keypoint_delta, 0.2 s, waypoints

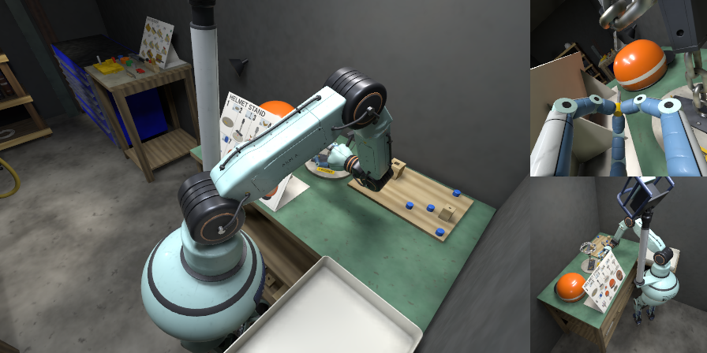R 182 585 826, -60 12 79, 42 89 19, 9, tips 0 -13 132, 11 6 132, -11 6 132. Base. Camera 738, -1 66 75, 100 1 0

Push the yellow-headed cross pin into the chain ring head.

R479498501527482519512470513t500506497i490495492m510495493 B500500500
